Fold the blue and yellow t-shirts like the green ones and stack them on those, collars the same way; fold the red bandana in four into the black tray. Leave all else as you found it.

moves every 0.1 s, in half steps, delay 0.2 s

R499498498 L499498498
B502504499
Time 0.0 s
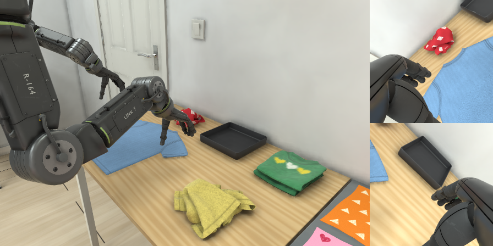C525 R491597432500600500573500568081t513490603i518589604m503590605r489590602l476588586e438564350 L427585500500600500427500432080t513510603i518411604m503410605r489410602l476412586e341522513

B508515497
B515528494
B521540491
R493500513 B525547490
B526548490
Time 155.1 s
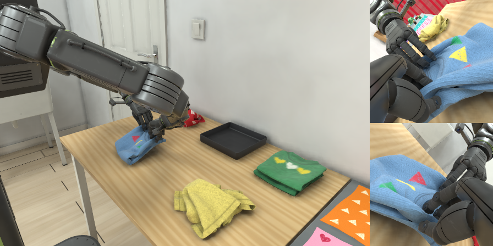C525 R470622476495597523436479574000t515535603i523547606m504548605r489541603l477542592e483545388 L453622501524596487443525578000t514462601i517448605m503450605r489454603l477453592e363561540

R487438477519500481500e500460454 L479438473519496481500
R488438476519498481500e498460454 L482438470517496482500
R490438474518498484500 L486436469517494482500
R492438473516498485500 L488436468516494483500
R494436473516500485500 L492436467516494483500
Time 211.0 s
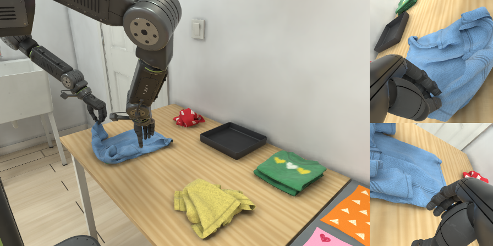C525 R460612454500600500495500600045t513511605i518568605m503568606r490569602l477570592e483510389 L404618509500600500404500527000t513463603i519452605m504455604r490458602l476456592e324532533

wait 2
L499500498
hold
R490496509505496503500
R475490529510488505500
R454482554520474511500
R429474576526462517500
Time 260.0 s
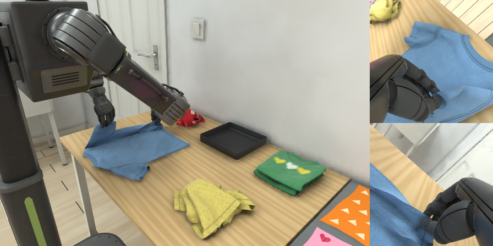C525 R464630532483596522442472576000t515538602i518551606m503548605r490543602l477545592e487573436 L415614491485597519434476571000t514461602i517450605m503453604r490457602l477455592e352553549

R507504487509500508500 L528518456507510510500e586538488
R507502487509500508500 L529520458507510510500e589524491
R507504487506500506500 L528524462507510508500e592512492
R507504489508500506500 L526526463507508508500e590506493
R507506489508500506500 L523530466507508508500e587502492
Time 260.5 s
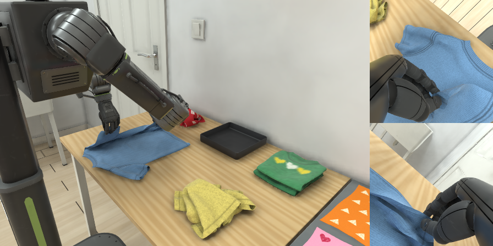C525 R465631531479594528443465574000t515538602i518551606m503548605r490543602l477545592e486576432 L420617484480595525440468574000t514461602i517450605m503453604r490457602l477455592e369562547

R505504490 L522530468507508508500e585498490
R504504492506500505500 L518530471507506508500e579494490
R502504493 L518530476504506507500e572492488
R502504493503500503500 L514532479504504505500e557496487
R500504494503500503500 L513532481504504505500e543504483
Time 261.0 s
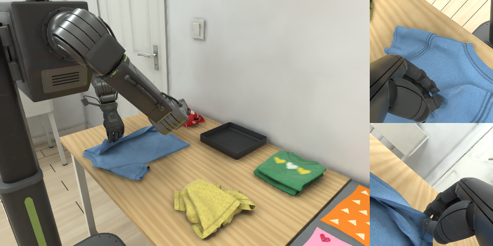C525 R467632529475591532445459573000t515538602i518551606m503548605r490543602l477545592e485578430 L425623477476592531447461575000t514461602i517450605m503453604r490457602l477455592e386562545

R501504496505500503500 L511532482504504505500
R501504496 L511530482504504505500
hold
L503512491
L501504496
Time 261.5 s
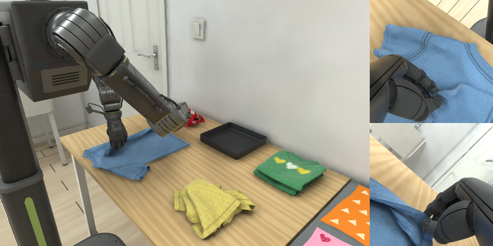C525 R467633528474590535445456571000t515539602i518551606m503548605r490543602l477545592e483579429 L428629474473590534451457575000t514461602i517450605m503454604r490457602l477455592e395563541

hold
hold
hold
hold
L498500501
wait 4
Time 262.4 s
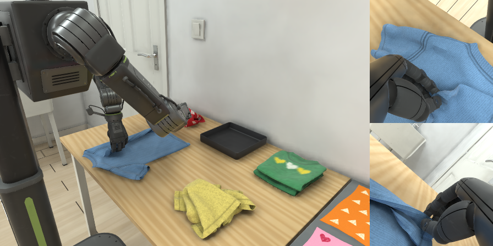C525 R467633528474590535445456571000t515539602i518551606m503548605r490543602l477545592e483579429 L428630473473590535451456575000t514461602i517450605m503454604r490457602l477455592e396564540

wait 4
R497498499494500495500i499485495 L497498499496500495500
R498498501489500493500t499508496i499489496m500497498r500502500l500502500 L498498501491500492500t500493497i500509497m501501499r500498500l500497500
R498496501484500488500t498496501i499496499m500501500r500506500l500505500 L498498501486500490500t499504501i500503499m500498500r500494500l500495500
R498494501483500486500t498491502i500499499m500503500r500508500l500507500 L498498501486500488500t498510503i500499500m500496501r500492500l500492500
R496496501483500486500t498486502i500504499m500507500r500510500l500509500e524472518 L498498501483500486500t498515503i500496500m500492501r500492500l500491500
R496496501483500486500t498489502i500502499m500504500r500504500l500504500 L496498501483500486500t499511502i500497500m500496501l500495500
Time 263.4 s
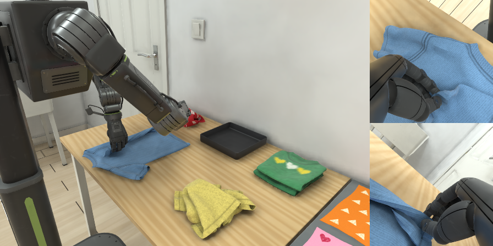C525 R467633528476592531444461573000t515538602i518550606m503547605r490545602l477546592e485578430 L428630473476592531450461577000t514462602i518450605m503453604r490455602l477453592e393564541

R496496501483500486500t499490501i500507500m500507500r500507500l500506500 L496498501483500486500t500510500i500494500m500493500r500493500l500493500
R498496501481500485500t500497500i500503500m500502500r500503500 L498500501484500488500t500502500i500498500m500499500r500497500l500498500
R498496501481500485500t500494500i500507500m500506500r500507500l500507500 L498500501484500488500t500505500i500494500m500494500r500493500l500493500
R498496501481500485500i500505500l500506500 L498500501483500486500
R499496498478500484500 L503500497483500484500i500496500
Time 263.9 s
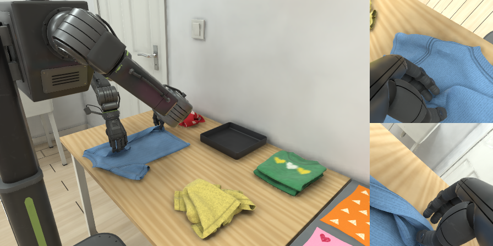C525 R467633528484597521441474577018t512524605i518554605m503555605r490554602l477555592e489573433 L428630474483596522447473580018t513477604i518446605m503445605r490445602l477444592e386563544

R502498493475500480500 L506502494480500483500t500502500
R506498492472500477500 L510504491478500482500
R507500487472500477500 L514506490475500480500
R512498484477500480500 L516504485480500483500
R518496478483500486500 L517502480486500488500
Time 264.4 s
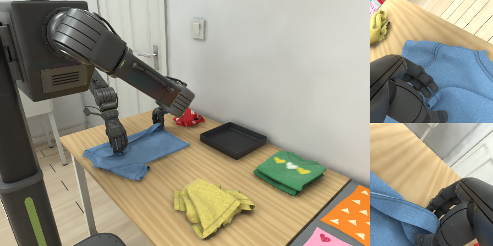C525 R468633528496600504439495579028t512519604i518560605m503559605r490560602l477562592e491567439 L429631473494599508445490583027t512481604i518441605m503441605r490440602l477438592e379562546

R521496473488500489500 L520500475489500491500
R523498468491500492500 L521500473491500492500
R523498468491500492500 L520500471492500494500
R523498468492500494500 L521500473492500494500
R522498468492500494500 L521500473491500492500
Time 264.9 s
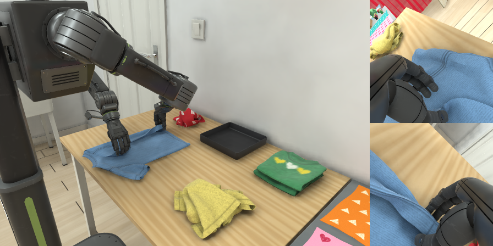C525 R471633524506600492440510579028t512519604i518560605m503559605r490560602l477562592e493564440 L433631469502600498445503584027t512481604i518441605m503441605r490440602l477438592e378564545

R522498468492500494500 L521500473491500492500
R522498468492500494500 L521500473491498492500
R524496470492500494500 L519498473492500494500
R520484471 L518486476494500495500
R521470473e528478481 L515472481
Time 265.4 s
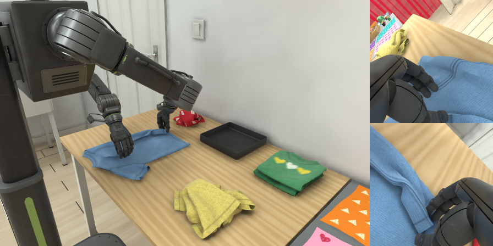C525 R475633518510599487440517578028t512519604i518560605m503559605r490560602l477562592e496563436 L437632464506599492445510583027t512481604i518441605m503441605r490440602l477438592e380567542

R517458474 L513462481
R518454476 L510460484
R511464482 L507470487
hold
hold
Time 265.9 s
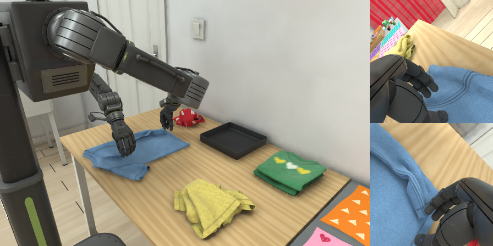C525 R479628512512598484441520578028t512519604i518560605m503559605r490560602l477562592e502559432 L440628460508599489446514583027t512481604i518441605m503441605r490440602l477438592e383568541

L499496498
hold
hold
hold
hold
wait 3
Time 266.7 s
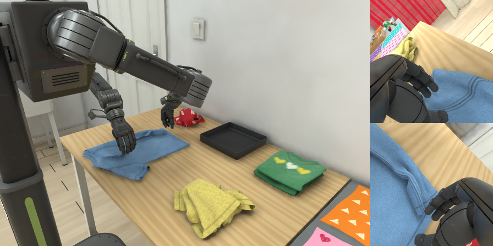C525 R481625511512598484441520578028t512519604i518560605m503559605r490560602l477562592e503558431 L441625459508599489446514583027t512481604i518441605m503441605r490440602l477438592e383568541

R514492471503500501500t500499500i500501500m500501500r500501500l500501500 L500492527503498501500
R532486440505502503500t500498500i500502500m500502500r500502500l500502500 L502484554505498503500t500501500i500499500m500499500
R547482414508502504500 L505478576506498505500e495434545
R552480404508502504500i500502500m500502500r500502500 L507474584506498505500r500499500l500499500e498426547
R551480401508502506500 L511476584506498506500
R546480400506504506500t501498500i500501500m500502500r500502500l500502500 L520478584508498506500
R537482396506504506500i500501500 L531482578508498506500
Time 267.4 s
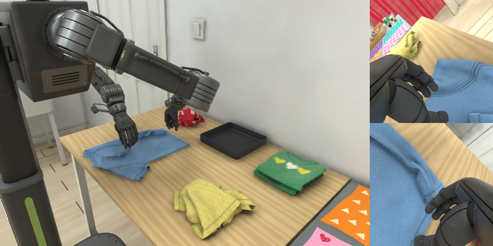C525 R486622500511599487441517579031t512517604i518562605m503561605r490562602l477564592e508556418 L442622469507599491445511583029t512481604i518440605m503440605r490440602l477438592e382560547

R526484394506504506500 L541486573508498506500
R505488388509504508500 L552490568508498506500
R487490385509504508500 L561494563508498506500
R467494380509504510500e489466382 L569496560508498506500
R451496381509504510500 L572498555508498506500
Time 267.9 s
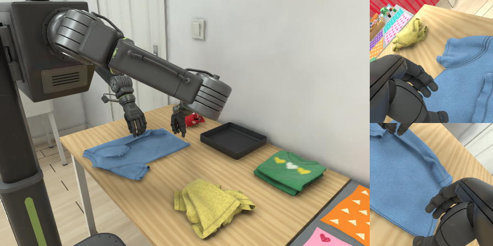C525 R493619480507600493442510581035t513516604i518563605m503563605r490564602l477565592e511552395 L448619484503600496443505582029t512482604i518440605m503440605r490439602l476437592e385548552

R439500385511504509500 L576502550508498506500
R431504392511504509500 L581504540508498504500
R426508404509502508500 L586508528
R424514417 L589512516505500503500
R424518431 L592516505
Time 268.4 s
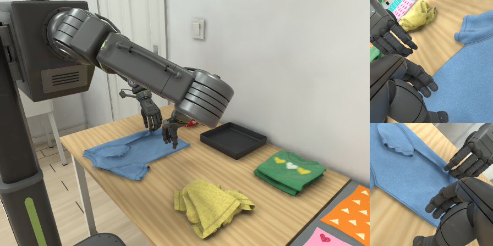C525 R484619458501600500444501583035t513516604i518563605m503563605r490564602l477565592e507546373 L463619495498600501442498582029t512482604i518440605m503440605r490439602l477437592e395544551

R424522444501500504500 L593522496e579520450
R429524455 L591526489
R434528462 L585528484502498499500
R442532470 L574532483
R449536476 L564536482
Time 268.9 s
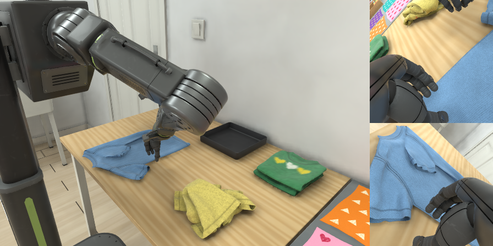C525 R469623445499600503445497583035t513516604i518563605m503563605r490564602l477565592e502544363 L481623496497600503442496582029t512482604i518440605m503440605r490439602l476437592e409548543

R459540483 L551540482
R467540487 L539542484
R477530493 L526532488
hold
R493506498502500499500
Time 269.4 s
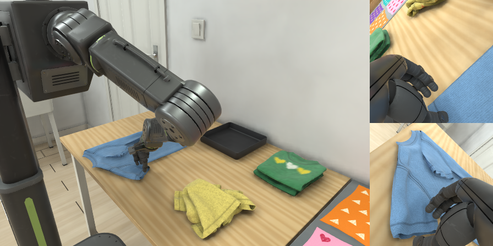C525 R460630440498600503445497583035t513516604i518563605m503563605r490564602l477565592e499549362 L494630493496600503442495581029t512482604i518440605m503440605r490439602l476437592e420554531

hold
hold
hold
hold
hold
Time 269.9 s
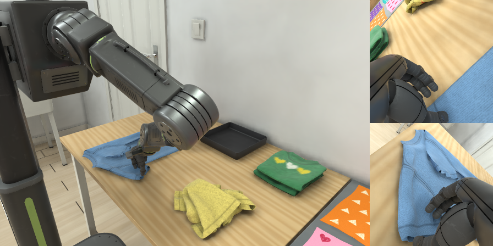C525 R459632440498600503445496583035t513516604i518563605m503563605r490564602l477565592e498550362 L496632492497600504442495581029t512482604i518440605m503440605r490439602l477437592e421556528

R497498503
L496498501
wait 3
R497506499 L496504501
R497512499 L496510501
R499518498 L496516501
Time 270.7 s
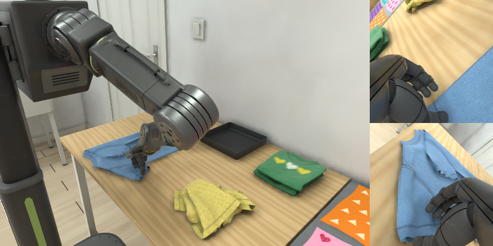C525 R459632440498600503445496583035t513516604i518563605m503563605r490564602l477565592e498550362 L496632492497600504442495581029t512482604i518440605m503440605r490439602l477437592e421556528

R499520498 L496518501
R499520498 L496518501
R497518499t500502500i500498500m500498500r500498500l500499500 L496518501t500499500r500502500l500502500
R498514501t500506499m500499500r500494500l500494500 L494512502t501494499i500502500m500502500
R497508503t500502500m500498500r500498500l500500499 L495506504t500498500
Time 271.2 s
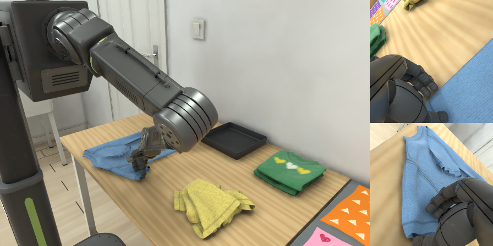C525 R459636440498600504445496583035t513516604i518563605m503563605r490564602l477565592e498552363 L495636492497600504442495581029t512482604i518440605m503440605r490439602l476437592e421558527

R495502504t500504500i500499500r500495500l500496500 L495502504t501494499i500503500r500505500l500505500
R495500504t501511498i500494499m500497500l500497500 L495500504t501487497i500507499m500504499r500505500l500505500
R495500504t501520495i500490498m500495499l500495500 L495500504t502479493i500511497m500506498r500505500l500505500
R495500506t502521494i500489498m500494499r500497500l500496500 L495500504t502481493i500511497m500506498r500504500l501503500
R495500506t501515495i499491498m500494499r500496500l500496500 L495500504m500505499r500504500l501503500
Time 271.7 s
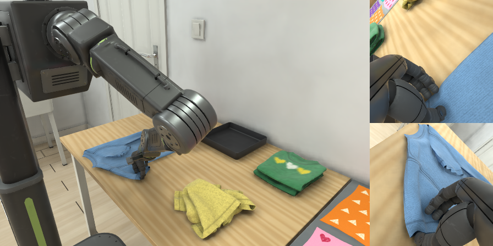C525 R459637440498600503445496583028t513520604i518560605m503561605r490558602l477561592e498553364 L495637493497600504442495581020t513475604i518443605m503442605r490444602l476442592e420559526

R495500504t501508497i499493499m500494499r500496500l500496500 L495498504t500493498i499505499m500504500l500503500
R495500504t500505498m500495499r500496500l500496500 L495498504i499506498r500503500l500503500
R495500504t501506498i500493498m500496499r500496500l500496500 L493498504i499507498m500503499l500503500
R494500506t501507498i500493498m500496500l500496500 Lt501492497i500509498m500504499r500503500l500503500
Rt501508497r500497500 L494500506
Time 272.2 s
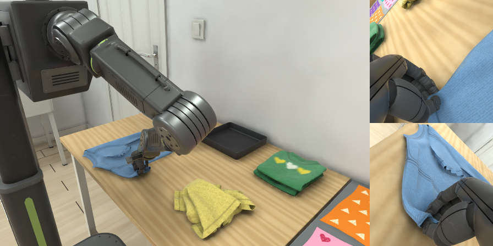C525 R458637441498600503445496583000t514538600i517550604m503552603r490552602l477554592e498554364 L495637494497600504442495581000t514461600i517449604m503448604r490449602l477448592e420559527

R495500504t501508497i500492498m500497500r500497500l500497500 Lm501504499
R495500504t501509496i500491497m500497499 Lt501490496i500510497m501505499r500502500l500502500
R495500504r500498500l500498500 L495500504
R494500506t501510496i499490497m501497499r500498500 L493500504t501489495r500502500l500502500
Rl500499500 L493500504i499511496m500505498r500502500l500502500
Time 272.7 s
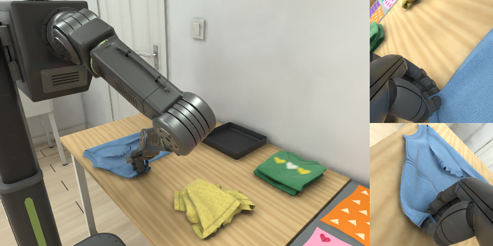C525 R458637442498600504445496583000t514539600i518550604m503549604r490548602l477550592e498555364 L494637494497600504442495581000t514462601i518450605m504450604r490452602l477450592e419559528

R494500506l500499500 L493502504t500488495
Rt501511495i500490496m500496499r500499500l500498500
hold
Rr500499500 Li499512496m500504499r500501500
Ri500490496 Ll500501500
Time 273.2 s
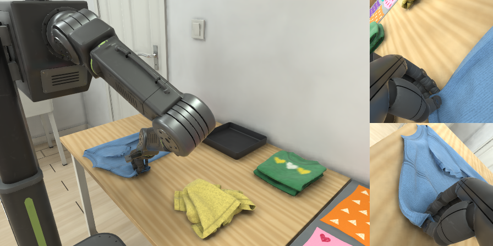C525 R457637443498600504445496583000t514539601i517549605m504548604r490546602l476547592e498555365 L493637495497600504442495581000t515461601i518450605m504452604r490455602l477453592e419559528

hold
Rt501512495 Lt501487494m500505498
hold
Ri499490497 Li499513495r500501500
Rm500496499r500499500 Ll500501500
Ri499489496l500499500 L498502501
Rt501513494i499489496m500495498
Rr500499500
Ri499489496
Rl501499500
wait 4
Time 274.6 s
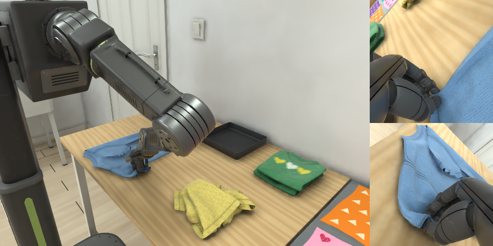C525 R457637443498600504445496583000t514539602i518548605m503548604r490543602l477545592e498555365 L493637495497600504442495581000t515461601i518450605m503453604r490457602l477455592e419559528

hold
Rr500499500
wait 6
R495488504495500497500 L497496503499500496500
R490472509492500496500 L495490506496500495500
R486456517491500492500i499488496 L494484506491500492500
R483446520491500490500 L492480507489500493500e483498518
R477440526488500489500 L490480507486500490500
R470434532484500488500m501495498 L488480510484500488500
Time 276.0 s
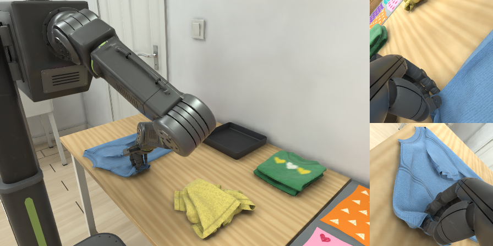C525 R456633444500600500445500583000t514539602i518548605m503547604r490543602l477545592e498556365 L493635496499600501442499581000t515461601i518450605m503454604r490457602l477455592e417559530

R464432538481500485500t502514493e511538562 L489480512481500485500
R459432544480500483500 L488480514480500483500
R455438550480500483500m500495498 L486482515480500483500
R450446555480498483500l500499500e503558625 L484486515478498484500
R447458558481498485500e506544649 L484488515478498482500
